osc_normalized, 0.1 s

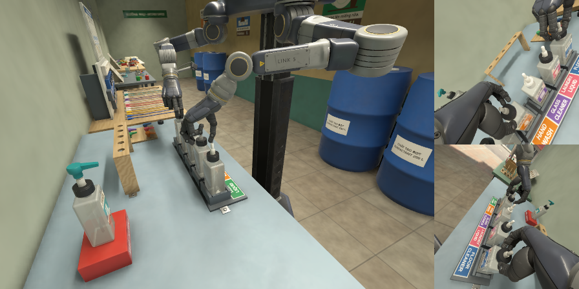R 400 -71 954, 0 0 -100, 46 89 0, 27, tips 15 26 124, 24 67 125, 6 68 125, -10 43 56, -22 41 51. L 466 189 952, -1 0 -100, -78 63 1, 40, tips 15 -19 124, 24 -74 125, 6 -74 125, -10 -41 66, -21 -39 59. Base. Camera 759 663 1222, -53 -71 -46, -79 62 -5

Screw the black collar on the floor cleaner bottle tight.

[0.000, -0.002, -0.005, 0.002, 0.000, -0.266, 0.76, 0.000, 0.000, 0.000, 0.000, 0.000, 0.000, 0.000, 0.000, 0.000, 0.000, 0.000, 0.000, 0.000, 0.000, 0.000, 0.002, -0.001, 0.002, 0.008, -0.001, 0.268, 0.17, 0.000, 0.000, 0.000, 0.000, 0.000, 0.000, 0.000, 0.000, 0.000, 0.000, 0.000, 0.000, 0.000, 0.000, 0.000, 0.000, 0.000, 0.000]
